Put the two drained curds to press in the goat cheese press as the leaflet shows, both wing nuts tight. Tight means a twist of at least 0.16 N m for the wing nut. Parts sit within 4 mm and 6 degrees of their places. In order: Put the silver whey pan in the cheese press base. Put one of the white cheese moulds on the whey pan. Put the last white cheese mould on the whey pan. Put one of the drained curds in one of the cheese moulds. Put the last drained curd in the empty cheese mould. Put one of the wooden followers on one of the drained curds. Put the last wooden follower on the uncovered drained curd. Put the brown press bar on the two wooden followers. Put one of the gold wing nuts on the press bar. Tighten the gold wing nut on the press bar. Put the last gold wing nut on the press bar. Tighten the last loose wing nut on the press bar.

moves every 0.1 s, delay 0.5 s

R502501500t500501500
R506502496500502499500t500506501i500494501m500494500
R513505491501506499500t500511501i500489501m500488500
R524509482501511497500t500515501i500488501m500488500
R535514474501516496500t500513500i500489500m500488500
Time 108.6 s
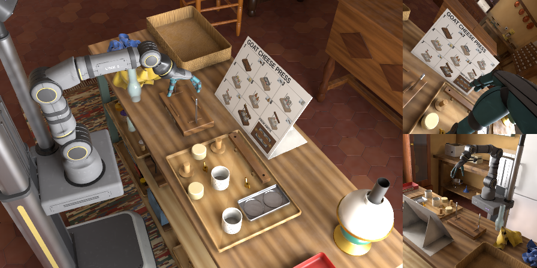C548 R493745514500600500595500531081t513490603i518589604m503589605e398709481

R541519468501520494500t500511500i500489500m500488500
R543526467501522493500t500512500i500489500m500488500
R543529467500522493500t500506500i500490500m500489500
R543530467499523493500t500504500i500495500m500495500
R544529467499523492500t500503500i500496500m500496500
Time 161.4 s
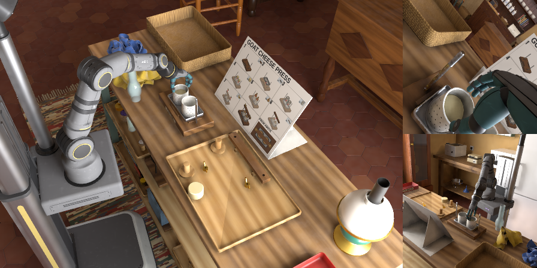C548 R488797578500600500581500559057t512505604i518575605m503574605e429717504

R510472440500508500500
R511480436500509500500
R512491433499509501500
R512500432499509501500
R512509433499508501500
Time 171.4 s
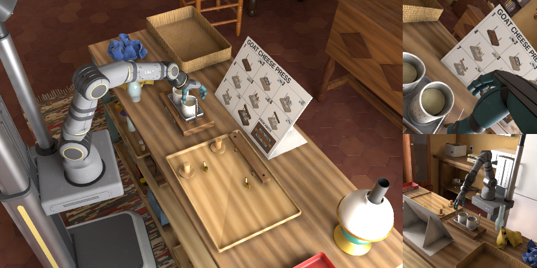C548 R502789551500600500589500546065t512500605i518578605m503578606e428714489

R529538463
R525535469
R520530475
R513519485
hold
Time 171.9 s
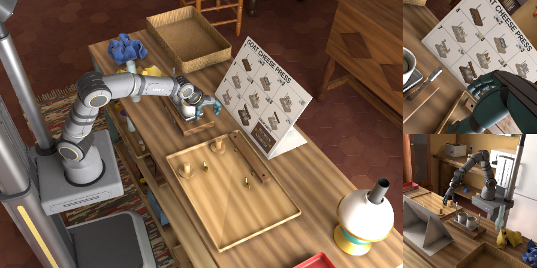C548 R516791530500600500588500547065t512500605i518578605m503578606e433716481

hold
hold
hold
hold
hold
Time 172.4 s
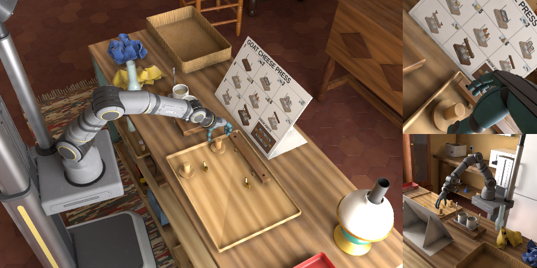C548 R525804516500600500588500547065t512500605i518578605m503578606e442722475

R502502502
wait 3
R501510500t500501500i500498500m500498500
R501518500501500500500t500507500i500492500m500492500
R501520501t500510500i500489500m500488500
R502515500t500510500i500489500m500488500
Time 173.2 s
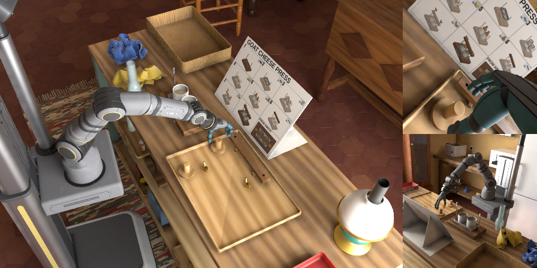C548 R526805516500600500588500547065t512500605i518578605m503578606e443722475

R502508500t500510500i500489500m500488500
Rt500509500i500488500m500487500
Rt500509500i500487500m500487500
Rt500510500i500494500m500494500
Rt500511499i500494499m500495499
Rt500505499i500495499m501496499
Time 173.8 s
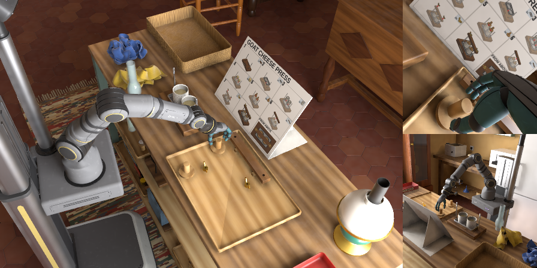C548 R525810516500600501588500547046t512509605i518568606m503567606e445724475

Rt501508497i499491497m501494498
Rt502514495i499488496m501493497
Rt502516495
Rt502517495i499489497m500494498
hold
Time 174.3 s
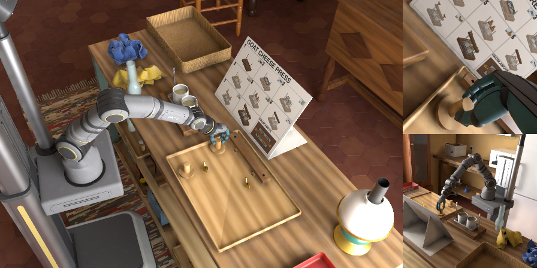C548 R525811516500600501588500547020t512521605i518554606m503553606e445724475

R502500501
R501492501
R501481501
R500464503500499501500
R499451507500498501500
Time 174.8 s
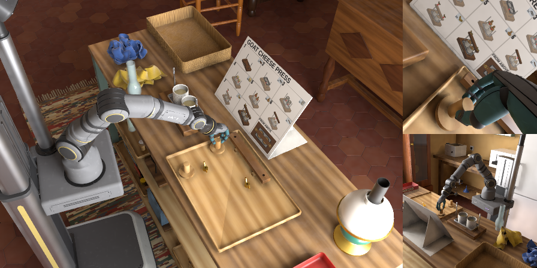C548 R525811516500600501588500547017t513522604i518552605m504551605e445724475

R495442514500497500500
R491439521500497500500
R487441528500497500500
R484445535500497501500t501516496
R480452541500496501500
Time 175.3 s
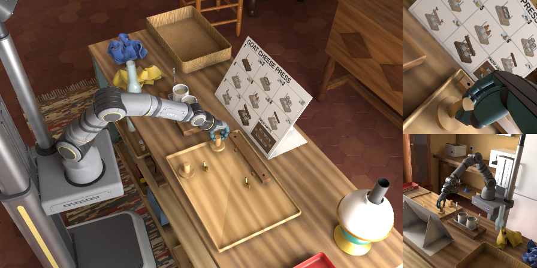C548 R525805517500600501588500547017t513522604i517552606m503551606e442722474

R476458547500496501500
R473468552500496500500
R470478556500497500500e482493513
R468492557500497500500
R467505557501497500500
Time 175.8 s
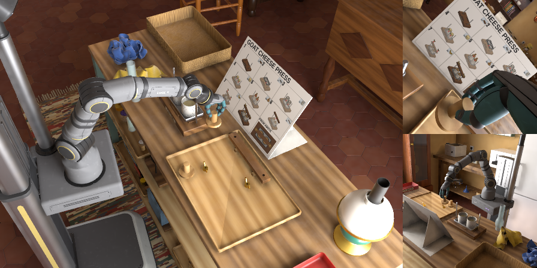C548 R520779526500600500586500551017t513522604i517552606m503551606e433716478

R467519555501497501500
R469530553501497501500
R471538549500497500500
R473542545500497500500
R477539539
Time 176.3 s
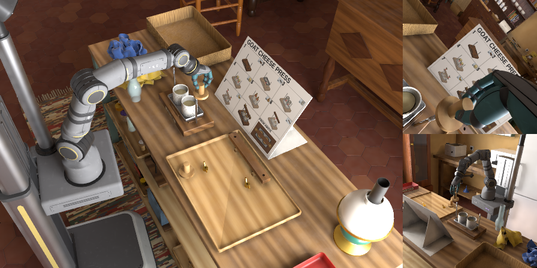C548 R508765548500600500583500556017t513522604i517552606m503551606e428714484

R482533531t500516496
R489521519
R495511509
hold
hold
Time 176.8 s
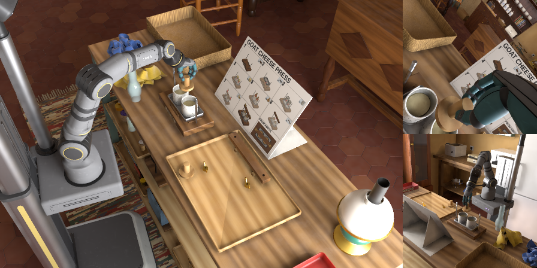C548 R493778570500600500581500559017t513522604i517552606m503551606e431715492

hold
hold
hold
R502500500
R502500499t501515496
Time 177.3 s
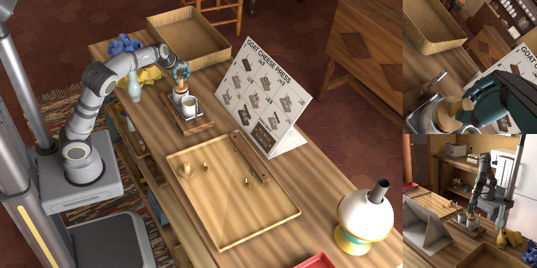C548 R488786579499600500580500560017t512521605i517551606m503551606e433718497

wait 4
R502503501
R502505501
R502507501501499500500
R502507500
R502507499
R502508499
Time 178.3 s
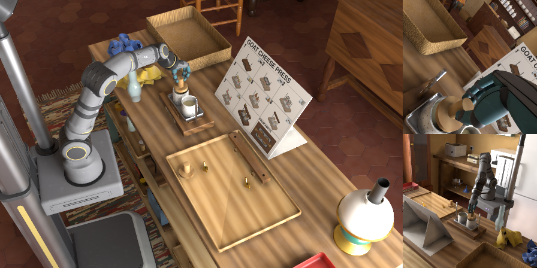C548 R488786578500600500580500560017t512521605i517551606m503551606e433717497

R501508500
R502508500501500500500
R502507500
R502507500
R501507500501500501500
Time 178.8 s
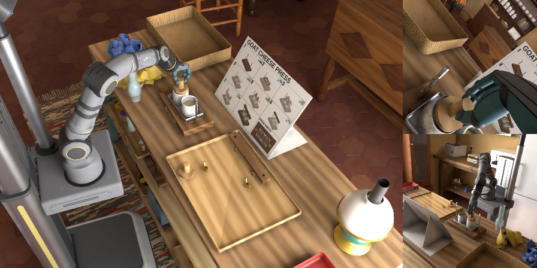C548 R489788579500600501580499561017t512521605i517551606m503551606e434718497

R501508500
R501508500
R502507500
R502505500
hold
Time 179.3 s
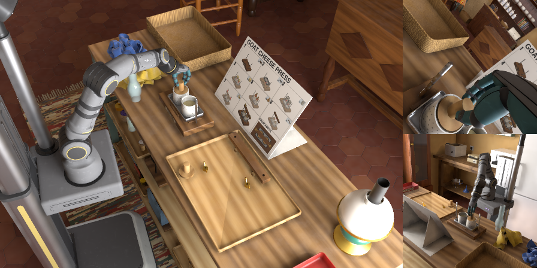C548 R489791579500600502580499561017t512521605i517551606m503551606e434718497

R501502500
hold
hold
Rt500507498i500495498m500497499
R502501501t500499500i500499500m500499500
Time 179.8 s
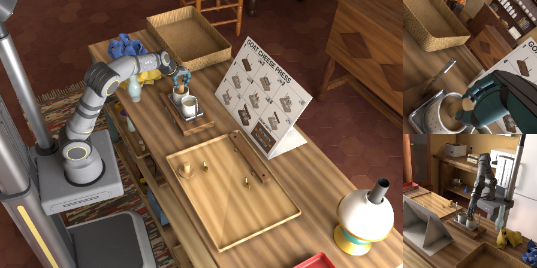C548 R489794579499600503580499560017t512521605i517551606m503551606e435719498

Ri500501500m500501500
Rt500499500i500502500m500502500
R501500500t500499500i500503500m500503500
R501499500t500498500i500503500m500503500
R501491500t500493500i500510500m500511500
R502481498t501489500i500514500m500515500
R507467489t501489500i500514500m500514500
R511460477t501494500m500509500
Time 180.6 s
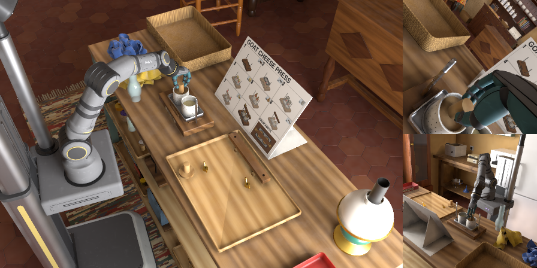C548 R489794579499600503580499561021t512519605i517553606m503552606e435719498

R511463460500499500500t500498500
R507474446
R503489437t500501500
R501502434
R501512433499500500500
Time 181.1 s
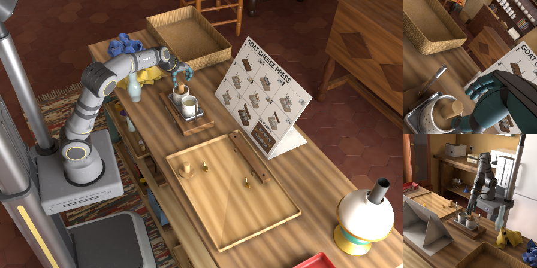C548 R489785577499600503580499560047t513508605i518568606m503568606e433717496

R502518433
R505523435499500500500
R508527437499500500500
R511532439
R512534440
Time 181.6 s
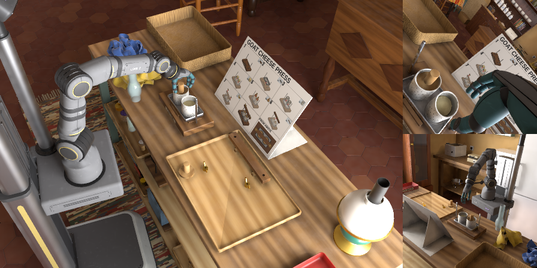C548 R490777552500600503579499562050t513508605i517570606m503570606e417710487

R511535440498499500500
R509534439
R505531438
R503528438
R502524445
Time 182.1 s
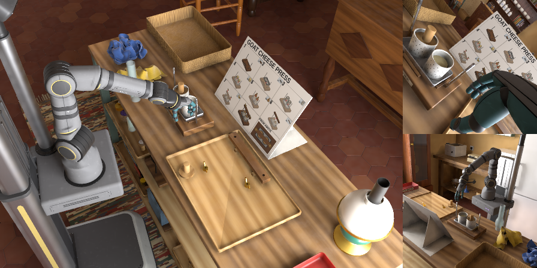C548 R492788524500600502579499561050t513508605i517570606m503570606e407709488

R503521455
R503514473
R503507487
hold
hold
